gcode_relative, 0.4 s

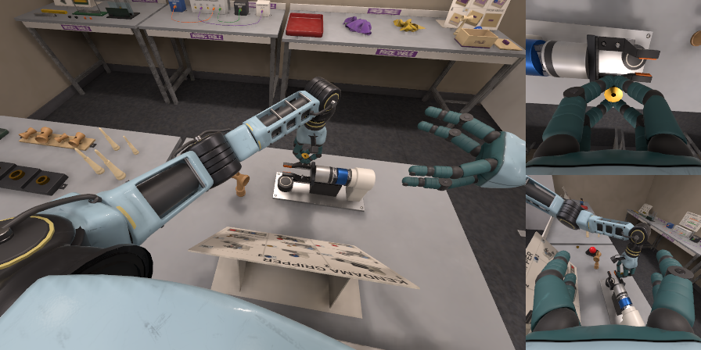R 455 -150 1223, 17 96 -20, 97 -13 21, 112, tips 19 -66 131, 19 66 131, -19 66 131, -19 -66 131. L 584 52 980, 0 1 -100, -27 96 1, 0, tips 19 7 131, 19 -5 131, -19 -6 131, -19 6 132. Base. Camera 123 25 1480, 55 21 -81, 36 -93 0

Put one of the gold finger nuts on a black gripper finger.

T2 G91 G1 X0.5 Y1.6 Z-7.8 A-0.4 B-0.1 C0.0 S0.5
